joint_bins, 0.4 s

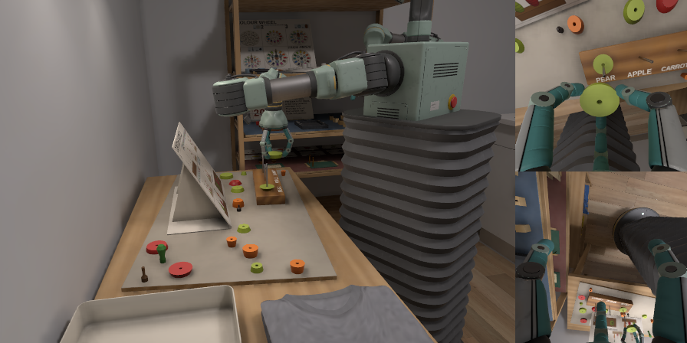R joints 110 59 -87 131 -111 121 82, 350 -262 1137, 0 0 -100, -64 77 0, 142, tips 0 -82 147, 71 41 147, -71 41 147. L joints 76 61 -78 133 -134 115 16, 362 271 987, 0 0 -100, 96 -28 0, 53, tips 0 32 146, 31 -18 146, -31 -18 146. Torso joints 427. Base. Camera -546 1075 1306, 74 -60 -30, -63 -77 -3

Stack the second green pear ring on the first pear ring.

128 128 128 128 128 128 128 255 128 128 128 128 128 128 128 128 128 128 127 128 128 128 128 129 68 128 128 128 128 128 128 128 128 128 128 128 128 128
